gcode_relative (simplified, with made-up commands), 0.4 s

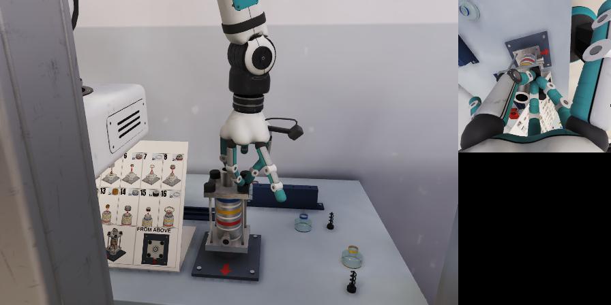R 340 -240 225, 5 6 -100, -37 93 3, 5, tips 0 -11 147, 113 -36 129, 7 7 146, -7 9 147, -113 -37 129. Base. Camera -326 -287 520, 94 11 -34, 11 -99 -1

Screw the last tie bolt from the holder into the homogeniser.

G91 G1 X-0.8 Y0.9 Z-9.4 A1.2 B1.6 C-31.0 S4.6
